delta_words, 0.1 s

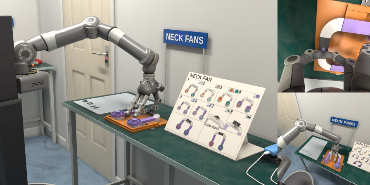R 57 543 1785, 2 100 0, -77 1 -64, 2, tips 0 -16 157, 30 121 160, 0 10 159, -30 121 160. Camera 1378, 0 24 97, 100 -1 0

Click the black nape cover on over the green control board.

R left 1 down 14 tipleft 1 close 2t500505498i500497503m500490495r500497503
